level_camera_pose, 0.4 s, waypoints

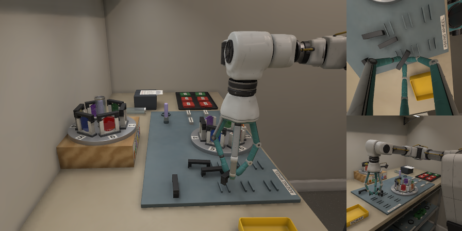R 148 347 494, 0 100 0, 68 0 -73, 16, tips 0 -17 200, 11 8 198, -11 8 199. Base. Camera 414, 0 37 93, 100 0 0
R537587374500600500568500427016t500500500i500500500m500500500 B500500500

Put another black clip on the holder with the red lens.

R544578398500600499562500422001t500505498i498497499m503497499 B500501500
